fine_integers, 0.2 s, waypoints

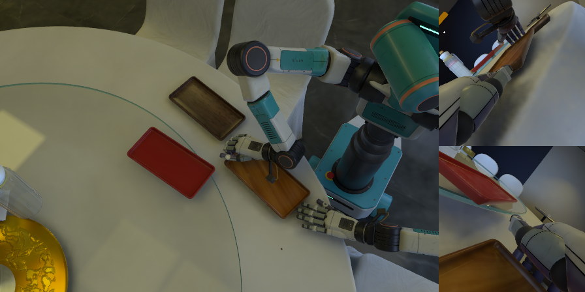R 446 -374 769, 10 -39 -92, 10 -91 40, 0, tips 54 100 78, 23 73 107, 5 65 108, -12 61 103, -30 55 89. L 482 -25 728, 8 -40 -91, -13 90 -41, 25, tips 56 -104 74, 27 -141 91, 5 -147 101, -17 -141 93, -40 -120 81. Camera 981 -50 2049, -38 -27 -89, -54 84 -3
44611,-37398,76912,27278,1608,1067,0,5391,10010,7797,2254,7346,10661,513,6531,10801,-1212,6095,10271,-2962,5535,8855,48188,-2538,72763,-2187,30116,-6365,2526,5557,-10365,7429,2687,-14114,9118,484,-14668,10091,-1714,-14127,9324,-3973,-12027,8124

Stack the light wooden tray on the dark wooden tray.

43819,-39382,77896,27236,1614,1062,0,5467,9923,7771,2251,6893,10547,517,6127,10541,-1183,5829,10046,-2962,5437,8757,46977,-5298,73769,-1852,30148,-6113,2779,5587,-10351,7434,2690,-14124,9099,1266,-15267,9242,-1709,-14170,9333,-3970,-12023,8100
